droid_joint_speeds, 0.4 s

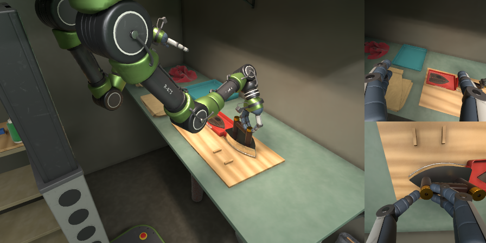R joints -9 29 72 -41 -109 -84, 628 -202 1043, 1 -1 -100, 14 99 -1, 19, tips 0 -18 145, 12 18 147, -12 18 147. L joints 14 9 142 52 -100 90, 550 223 1334, 82 0 -58, 0 -100 1, 126, tips 0 75 145, 12 -74 147, -12 -74 147. Torso joints 804. Base. Camera -109 -708 1646, 49 68 -55, 79 -61 -4

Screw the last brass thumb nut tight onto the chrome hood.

[0.04, -0.37, 0.57, 0.34, 1.05, -1.66, 0.80, 0.000, -0.006, 0.000, 0.000, 0.010, 0.001, 0.000, 0.009, 0.001, 0.00, 0.00, 0.00, 0.00, 0.00, 0.00, 0.00, 0.000, 0.000, 0.000, 0.000, 0.000, 0.000, 0.000, 0.000, 0.000, 0.000, 0.000, 0.000, 0.000]
